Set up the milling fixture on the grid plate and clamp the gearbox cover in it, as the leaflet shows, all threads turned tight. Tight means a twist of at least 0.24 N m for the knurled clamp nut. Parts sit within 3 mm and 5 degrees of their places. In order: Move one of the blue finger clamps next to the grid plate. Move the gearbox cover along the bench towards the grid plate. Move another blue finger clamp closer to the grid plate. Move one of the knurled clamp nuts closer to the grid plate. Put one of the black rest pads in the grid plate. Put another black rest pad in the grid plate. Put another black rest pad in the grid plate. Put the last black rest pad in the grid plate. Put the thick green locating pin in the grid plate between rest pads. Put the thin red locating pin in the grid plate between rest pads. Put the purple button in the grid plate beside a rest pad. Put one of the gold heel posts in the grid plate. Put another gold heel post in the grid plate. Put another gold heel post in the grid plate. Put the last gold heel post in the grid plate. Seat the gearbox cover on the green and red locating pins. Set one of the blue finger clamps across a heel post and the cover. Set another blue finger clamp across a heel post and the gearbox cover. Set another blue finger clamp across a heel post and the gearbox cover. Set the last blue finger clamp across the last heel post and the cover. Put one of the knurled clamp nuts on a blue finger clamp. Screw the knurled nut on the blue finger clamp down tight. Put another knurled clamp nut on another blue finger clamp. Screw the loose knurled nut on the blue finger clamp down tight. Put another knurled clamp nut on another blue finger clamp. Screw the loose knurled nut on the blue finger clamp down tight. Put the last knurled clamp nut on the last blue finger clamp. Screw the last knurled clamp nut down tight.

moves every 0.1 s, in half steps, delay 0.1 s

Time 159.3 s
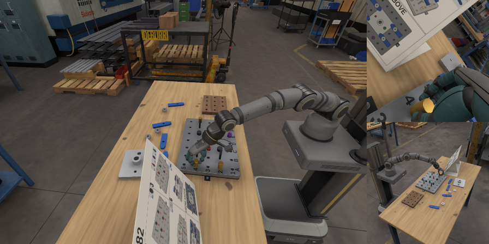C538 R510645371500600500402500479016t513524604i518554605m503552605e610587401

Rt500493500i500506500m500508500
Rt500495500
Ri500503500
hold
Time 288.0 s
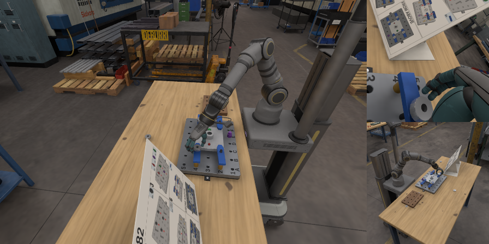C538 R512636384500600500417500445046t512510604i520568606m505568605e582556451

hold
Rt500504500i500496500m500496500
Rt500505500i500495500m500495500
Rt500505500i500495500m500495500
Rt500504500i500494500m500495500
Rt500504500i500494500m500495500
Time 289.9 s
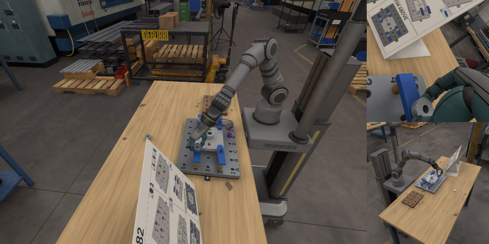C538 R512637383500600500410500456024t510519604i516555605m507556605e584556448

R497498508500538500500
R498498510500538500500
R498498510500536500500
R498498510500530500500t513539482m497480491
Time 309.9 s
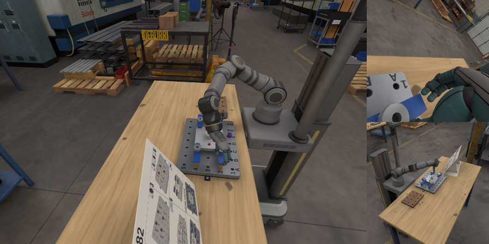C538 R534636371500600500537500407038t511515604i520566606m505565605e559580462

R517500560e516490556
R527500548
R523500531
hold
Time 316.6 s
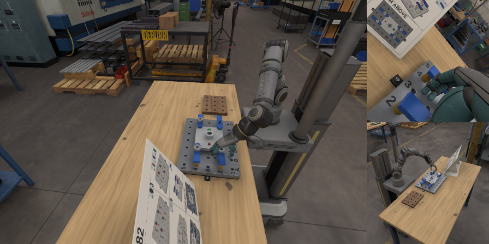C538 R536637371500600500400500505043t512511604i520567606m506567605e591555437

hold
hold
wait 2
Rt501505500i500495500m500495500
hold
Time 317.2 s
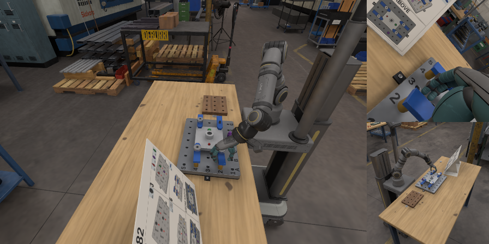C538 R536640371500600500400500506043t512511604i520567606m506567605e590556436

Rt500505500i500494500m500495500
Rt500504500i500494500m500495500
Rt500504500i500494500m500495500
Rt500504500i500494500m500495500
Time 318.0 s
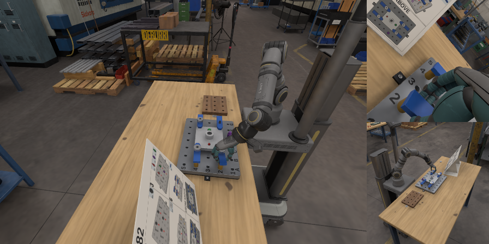C538 R536640371500600500400500506026t513518605i521556606m506556606e590556436

Rt501515497i499493498m499496498
Ri499493498m499494498
R497498503500502500500t501514497
R497498503500506500500i499492498
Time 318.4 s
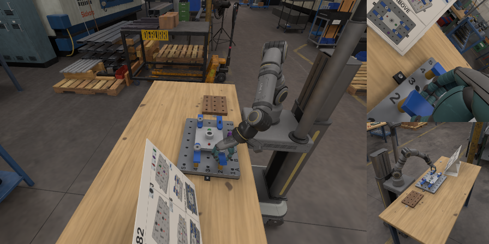C538 R536640371500600500400500506023t512520604i520555605m505556605e590556436

R496500504500510500500
R497500503500512500500
R497500503t501507499i499496499m500497499
R497500503500506500500t501500500i500501500m500499500
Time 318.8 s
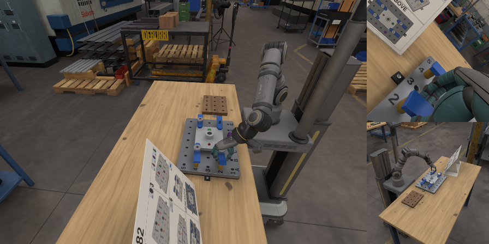C538 R536640371500600500401500510023t512520604i520555605m505556605e590556435

Rt500499500m500501500
Rt500499500i500502500m500502500
Rt500498500i500502500m500503500
Rt500497500i500503500m500503500
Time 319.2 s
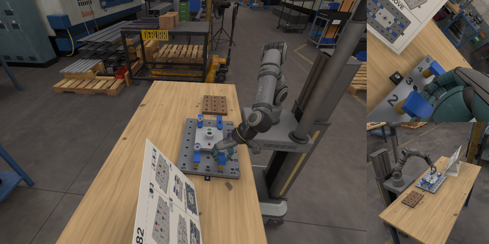C538 R536640371500600500401500513027t512518604i520557606m505558605e589556435

Rt500492500i500510500m500508500
Rt501494500m500508500
Rt501497500m500506500
hold
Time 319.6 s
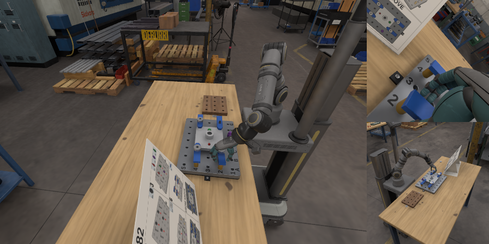C538 R536640371500600500401500513042t512511605i520566606m505566605e589557435

hold
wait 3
R500480503
R500462503500498500500i500499500
R499456501500492500500
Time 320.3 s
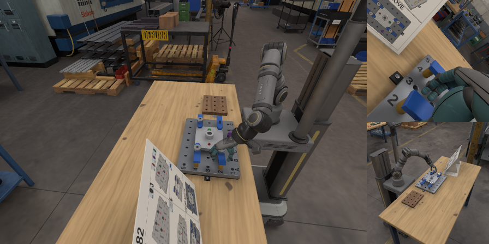C538 R536640371500600500401500513043t513512604i520567606m505567605e589556435

R499462501500482500500
R499472501500470500500
R500480503499462501500
R500484506499456501500
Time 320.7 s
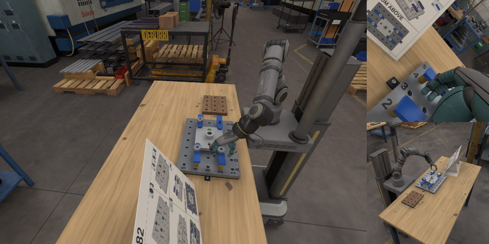C538 R535633371500600501400500501043t513512604i520566606m505567605e593553439

R500484506500452500500
R500484506500450500500
R500486506499448499500
R500486506499450499500
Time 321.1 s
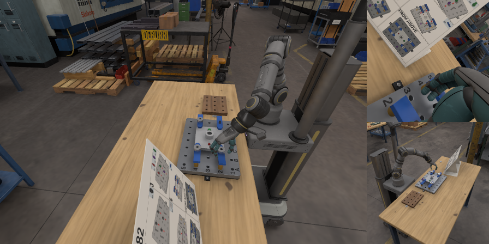C538 R536631372500600501403500478043t513512604i520566606m505567605e596551443

R498486507500450500500
R500488508500450500500
R499488511499450501500
R501490513499450501500e496498531
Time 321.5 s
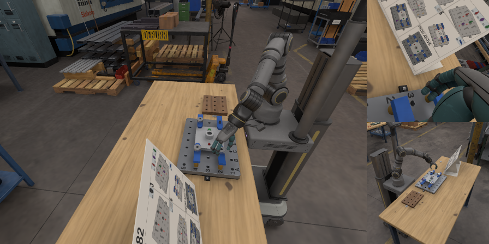C538 R536629372500600500413500451043t513512604i520566606m505567605e598550447

R501494516500448500500e487500533
R501496516500448500500e476504536
R501498516500448500500
R501500516500448500500
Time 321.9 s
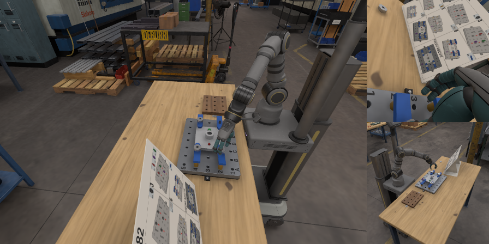C538 R536628374500600500431500428043t513512605i520566606m505567605e597550452

R501500516500448500500
R499500514500450500500
R499502514499450499500
R501504513499450499500
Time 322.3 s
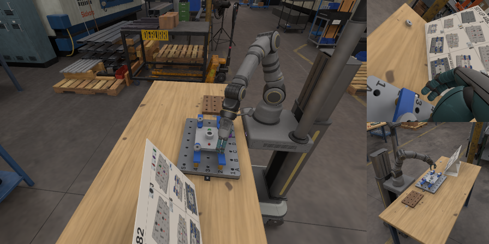C538 R536628376500600500455500411043t513512605i520566606m505567605e589552459

R501506513499448499500
R501508513500448500500
R501508513500450500500
R501510510500450500500
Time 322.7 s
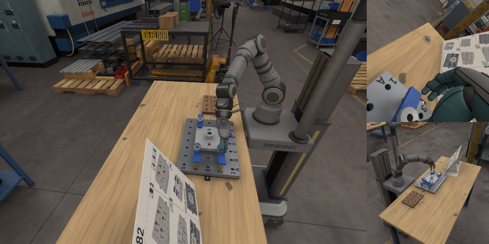C538 R537629378500600500483500401043t513512605i520566606m505567605e579559467

R500510508500450500500
R501512507500450500500
R500512506500450500500
R501512504500454500500
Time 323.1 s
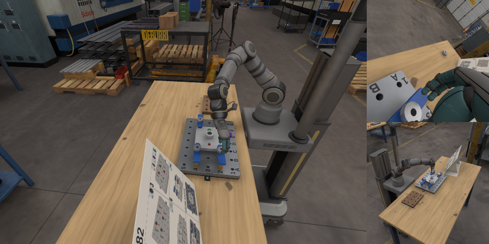C538 R537631380500600500512500401043t513512605i520566606m505567605e570567470

R500512503500460500500
R501520501500474500500
R501528501500486500500
R500524503
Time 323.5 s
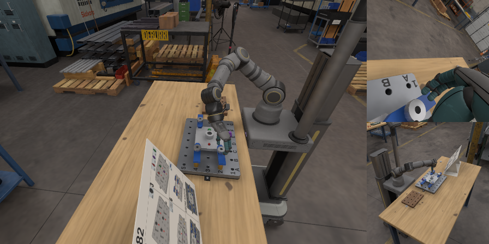C538 R537633380500600500535500406043t513512605i520566606m505567605e564573470

hold
hold
hold
hold
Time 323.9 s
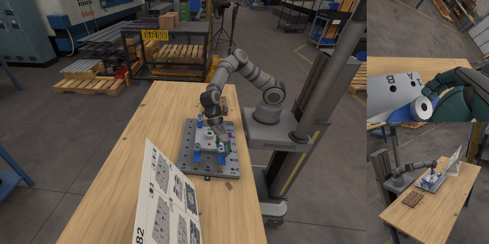C538 R537636380500600500537500407042t513512605i520566606m505567605e563575469

R500500500
Rt500503500i500497500m500497500
Rt500505500i500495500m500495500
Ri500494500m500495500
Rt500505500i500494500m500495500
R501498501t500504500i500494500m500495500
Rt500504500i500494500m500495500
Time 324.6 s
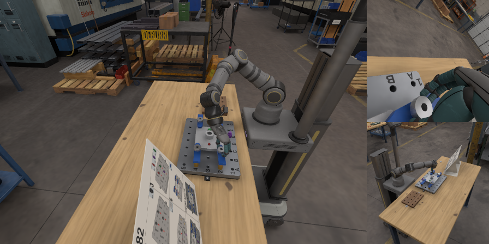C538 R537636380500600500537500407032t513516605i520560606m505562605e563575469

Rt500499500i500494500m500495500
Ri499499500m500495500
Rt500502499i499497499m500500499
Rt501519495i498491497m500494497
Rt503531490i498485495m500489495
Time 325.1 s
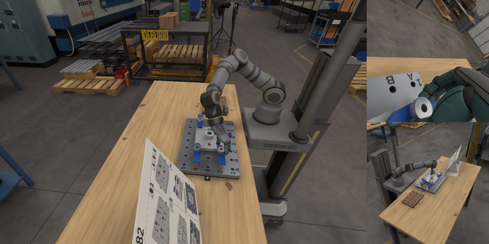C538 R537636380500600500537500407027t513517604i520556606m505557605e563575469

Rt503531490i498484495m500487495
R500498500500504500500i498483494
R500498500500530500500t503529489m499487495
R500498500500560500500t503529489i497484494
R499498501500584500500i497485495m499488495
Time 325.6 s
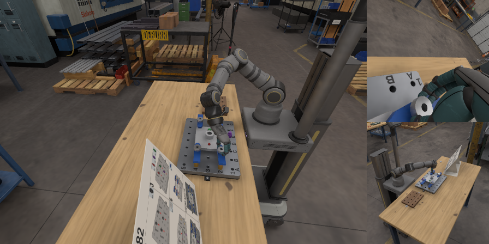C538 R537636380500600500533500406023t512519604i521555605m506556605e564574470

R499498501499594501500
R499500501499596501500t505529489
R499500501500596500500t507533487i496483494m499486494
R497502500500598500500t509536484i496482493m499484493
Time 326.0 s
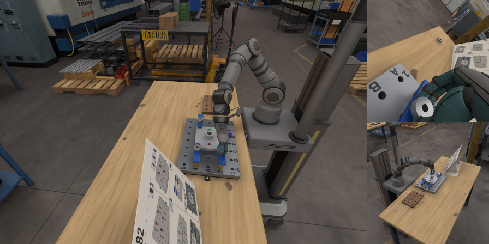C538 R537637380500600500484500401023t509520604i522554605m505556605e577560467

R496502501500596500500t511539481i495480491m499482491
R497498503499582501500t511539481m500482492
R497496503497566500500
R496498504497556500500
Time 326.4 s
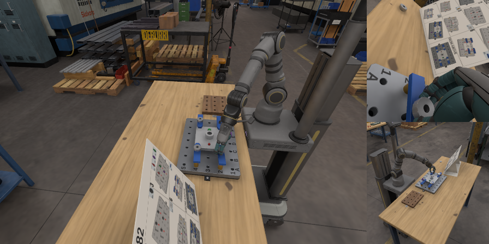C538 R537637379500600501432501426023t509520604i517555605m503556604e598550451

R496498504500552500500
R498498504500550500500
R498498504500548500500
R498498504500540500500
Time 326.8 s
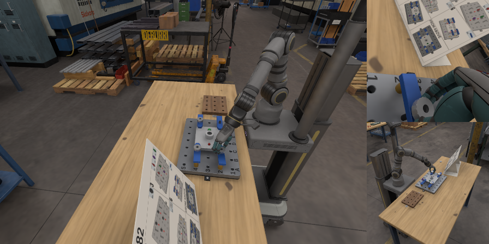C538 R537637380501600500416500446023t506520604i515556605m505556605e600549448

R498498504500532500500t515539481i501477491
R498498504500524500500
R498498504500520500500
R498498504500518500500
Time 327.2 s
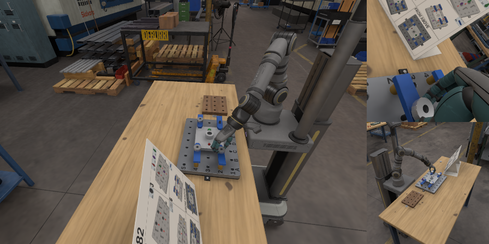C538 R536637380500600500407500463023t506520604i513556605m504556605e601549446

R498498504500518500500
R500498503500518500500
R500498503500520500500t516540481
R500498503500520500500
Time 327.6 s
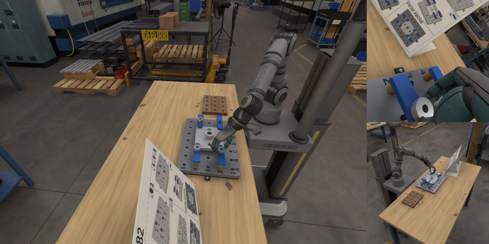C538 R536637380500600500404500471023t506520604i514556605m504556605e600550445

R500498503500518500500
R500498503500498500500
hold
hold
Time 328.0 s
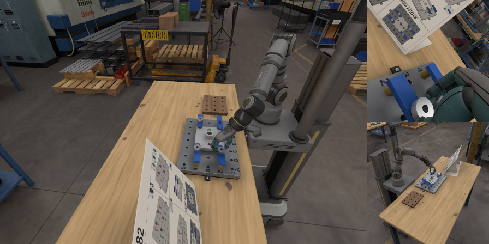C538 R536637380500600500403500477023t507520604i514556605m505556605e600550445

Rt516540480
hold
Rt513532488i503481493m500487494
Rt505511498i501494499m500495499
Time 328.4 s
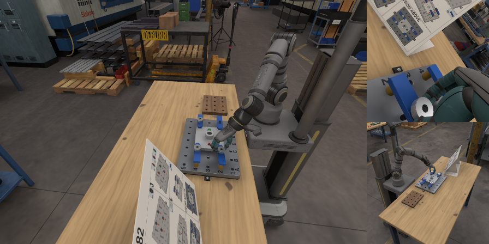C538 R536637380500600500403500474023t508520604i515556605m504555605e600550445

Rt500499500i499501500m500501500
Rt499499500
R500500500t500499500i498502500m500502500
Rt501498500i499502500m500502500
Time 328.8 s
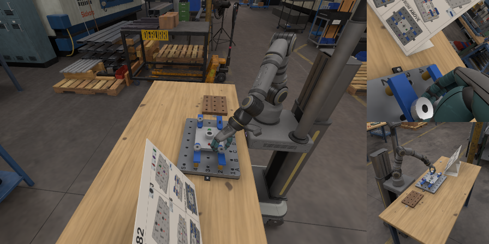C538 R536636380500600500403500475028t507517604i515558606m505558605e600550445

Rt502494500i499506500m500505500
Rt504490500i501511500m500511500
Rt504493500i502509500m501509500
Rt503497500i502505499
Rt502500500i503501500
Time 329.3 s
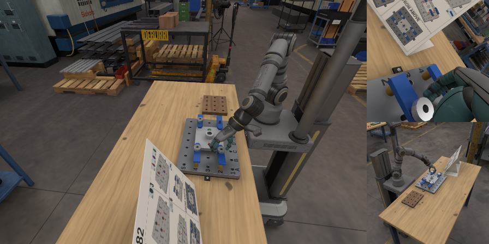C538 R536637380500600500403500475045t510509604i516567606m505567605e600550445

Ri503500500
R500496503t501501500
R500484503i502500500
R500468503
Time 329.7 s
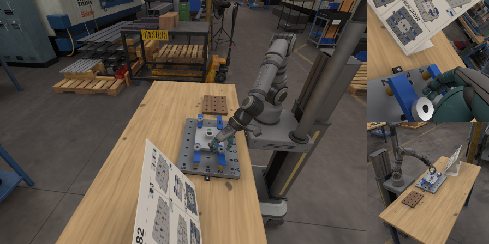C538 R536636380500600500403500475047t512509604i519568606m505568605e600550445

R499458501
R499458501
R500470500
hold
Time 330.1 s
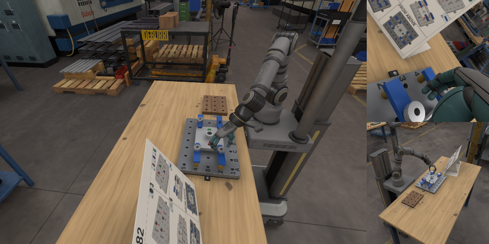C538 R536630380500600500403500475046t512510604i520568606m505568605e603549446

hold
hold
hold
B498502500
B494509500
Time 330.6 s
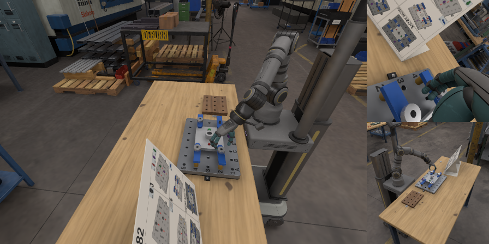C538 R537629380500600500403500475046t512510604i520568606m505568605e603549446

B487518500
B479528500
R501498499 B472536499
B468543499
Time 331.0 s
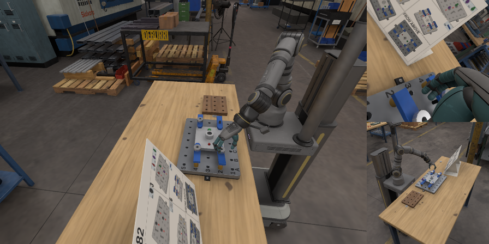C538 R540629373500600499403500475046t512510604i520568606m505568605e607549439

B464548499
B461552500
B459553500
B460553500
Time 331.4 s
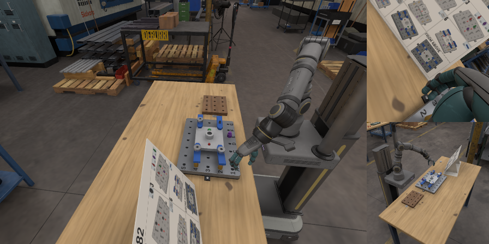C538 R552629351500600500403500475046t512510604i520568606m505568605e619549418

B461552499
B464548499
B468543499
B473536500
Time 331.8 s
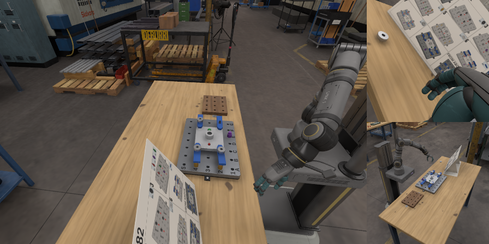C538 R567629324500600500403500476046t512510604i520568606m505568605e635549389

B479527500
B486518500
B494508500
hold
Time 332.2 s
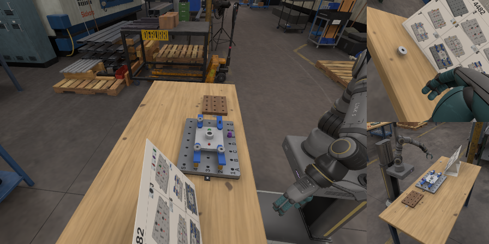C538 R573629314500600500403500476046t512510604i520568606m505568605e640549381

hold
hold
hold
R485506487500494500500
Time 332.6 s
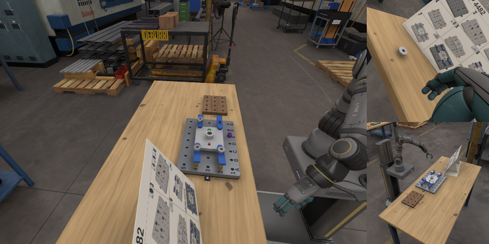C538 R573629314500600500403500476046t512510604i520568606m505568605e640549380

R466512471500488500500
R440520446500480500500
R423528427500472500500
R409534412500466500500
